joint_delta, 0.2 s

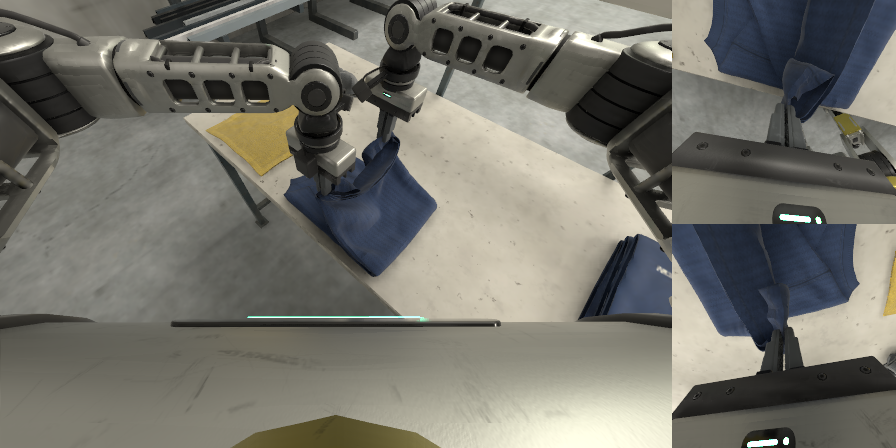R joints 81 22 -85 71 81 -88 -90, 535 -113 973, 0 0 -100, 67 75 0, 5. L joints 84 21 -94 104 83 -86 43, 382 24 973, 0 0 -100, -66 -75 0, 2. Torso joints 484. Base. Head 0 62. Camera 104 0 1338, 47 0 -88, 0 -100 0

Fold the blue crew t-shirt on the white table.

R495538505533499498520501 L499471501479501498483498 B500500520
